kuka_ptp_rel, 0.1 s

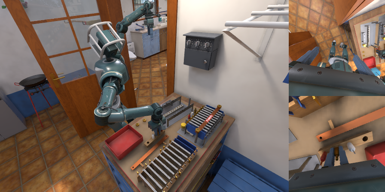R joints 90 100 -103 114 -95 79 -101, 302 -484 950, -1 -1 -100, -90 -44 1, 15. L joints 160 9 -135 54 -22 116 -148, 396 131 1448, 0 0 -100, 0 -100 0, 110. Torso joints 449. Base. Camera 193 -1086 1683, 7 82 -57, 99 -14 -9

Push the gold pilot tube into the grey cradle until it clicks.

R: PTP_REL {A1 0.70, A2 0.38, A3 1.88, A4 0.38, A5 0.93, A6 2.41, A7 -0.16}
R: GRIP(0.0)
